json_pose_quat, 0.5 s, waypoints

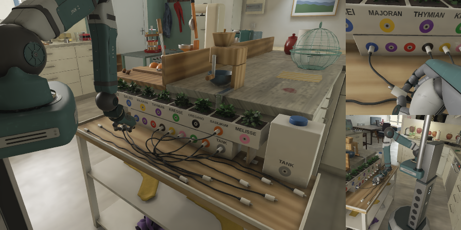R 330 333 53, -22 52 -82, 97 0 -26, 0, tips 18 37 106, 18 59 108, 7 43 67. Base. Camera 143 -571 504, 40 83 -39, 90 -44 -1
{"arm": {"position": [0.330, 0.333, 0.053], "rotation": [0.279, -0.699, -0.651, -0.102], "gripper": 0.000, "thumb": [0.018, 0.037, 0.106], "index": [0.018, 0.059, 0.108], "middle": [0.007, 0.043, 0.067]}, "base": [0.000, 0.000, 0.000]}

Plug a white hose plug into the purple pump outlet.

{"arm": {"position": [0.378, 0.372, 0.064], "rotation": [0.375, -0.823, -0.417, -0.089], "thumb": [0.022, 0.063, 0.085], "index": [0.025, 0.032, 0.086], "middle": [0.007, 0.043, 0.064]}}
